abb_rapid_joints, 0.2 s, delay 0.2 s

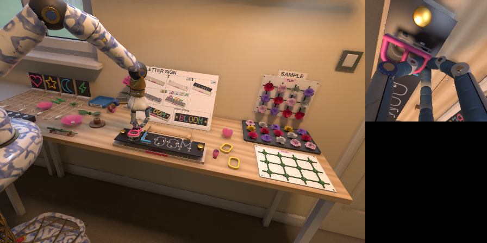R joints 58 42 14 92 -14 49 -34, 391 -380 76, -3 1 -100, 100 -7 -3, 5, tips 0 -13 146, 8 5 145, -9 5 145. Torso joints 515. Base. Camera -346 -711 550, 86 15 -48, 21 -97 8
MoveAbsJ [58.4,42.4,14.3,91.8,-14.3,49.2,-34.1], vmax, fine, tool0;
g_MoveTo 5.1;
Set_thumb [0.0,-13.0,146.2];
Set_index [7.7,4.5,144.9];
Set_middle [-8.6,4.7,145.0];
Set_torso [515.0];
Set_base [0.0,0.0,0.0];

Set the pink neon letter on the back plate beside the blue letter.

MoveAbsJ [58.2,42.4,14.1,92.3,-14.4,48.4,-33.8], vmax, fine, tool0;
g_MoveTo 0.0;
Set_thumb [-1.0,-0.5,139.4];
Set_index [5.5,-3.0,141.9];
Set_middle [-2.4,-5.7,139.1];
Set_base [0.0,0.1,0.0];
